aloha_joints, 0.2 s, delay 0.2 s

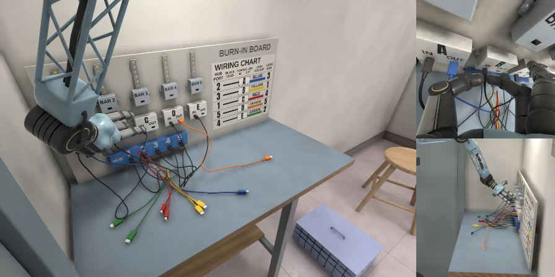R joints -39 79 15 72 72 -52 16, 795 541 160, 80 -11 -59, 19 -88 43, 3, tips 0 -15 159, 30 94 176, 0 11 161, -30 95 177. Torso joints 773. Camera 147 392 505, 83 -22 -51, -28 -96 -3
[-0.681, 1.377, 0.262, 1.248, 1.258, -0.904, 0.283, 0.02, 0.000, -0.015, 0.159, 0.030, 0.094, 0.176, 0.000, 0.011, 0.161, -0.030, 0.095, 0.177, 0.773]

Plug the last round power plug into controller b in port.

[-0.685, 1.380, 0.262, 1.243, 1.264, -0.919, 0.292, 0.00, 0.000, 0.005, 0.145, 0.030, 0.099, 0.174, 0.000, -0.019, 0.137, -0.030, 0.099, 0.175, 0.773]
